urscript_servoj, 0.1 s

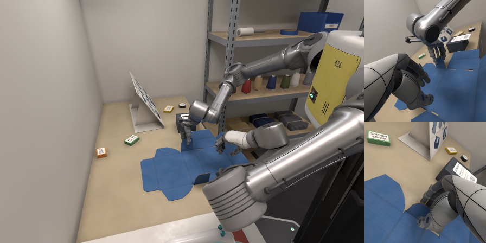R joints 51 41 -80 104 37 -92 140, 603 -177 58, -2 20 -98, 51 -84 -19, 31, tips 15 27 134, 25 74 135, 6 75 135, -12 75 131. L joints 56 34 -111 136 -16 -89 113, 394 -19 154, 19 -23 -95, -92 30 -25, 27, tips 15 -29 134, 25 -72 136, 7 -73 136, -11 -72 131. Torso joints 836. Base. Camera 442 677 700, 18 -84 -51, -98 -21 0
servoj([0.8883, 0.7211, -1.3890, 1.8226, 0.6418, -1.5989, 2.4354]) # right
rq_move(178) # right
set_thumb([0.015, 0.027, 0.134]) # right
set_index([0.025, 0.074, 0.135]) # right
set_middle([0.006, 0.075, 0.135]) # right
set_ring([-0.012, 0.075, 0.131]) # right
servoj([0.9816, 0.6018, -1.9316, 2.3811, -0.2708, -1.5541, 1.9764]) # left
rq_move(188) # left
set_thumb([0.015, -0.029, 0.134]) # left
set_index([0.025, -0.072, 0.136]) # left
set_middle([0.007, -0.073, 0.136]) # left
set_ring([-0.011, -0.072, 0.131]) # left
set_torso([0.836])
set_base([0.000, 0.000, 0.0000])

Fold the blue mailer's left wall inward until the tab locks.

servoj([0.8849, 0.7236, -1.3842, 1.8237, 0.6446, -1.6043, 2.4425]) # right
servoj([0.9880, 0.6115, -1.9321, 2.3812, -0.2696, -1.5328, 1.9714]) # left
set_index([0.025, -0.072, 0.135]) # left
set_middle([0.006, -0.072, 0.135]) # left
set_ring([-0.011, -0.073, 0.132]) # left
set_base([-0.002, -0.003, 0.0088])
